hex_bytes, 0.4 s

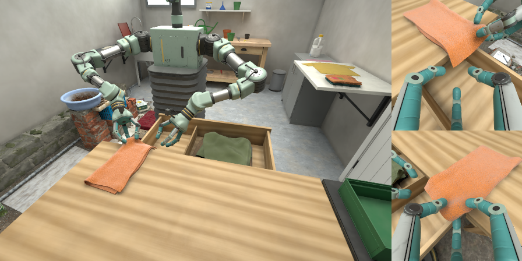R -291 489 636, 40 63 -67, -90 39 -18, 41, tips 0 -29 146, 24 14 146, -24 14 146. L -144 504 645, -66 63 -40, -72 -39 58, 50, tips 0 33 147, 29 -17 147, -29 -17 147. Base. Camera 1358, 0 57 82, 100 -1 0

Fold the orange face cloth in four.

7E97F97D7800800800CB480085F7EC7A17CE7DD8667D17DD800800800800800800A59800800800800800800800800800800800800
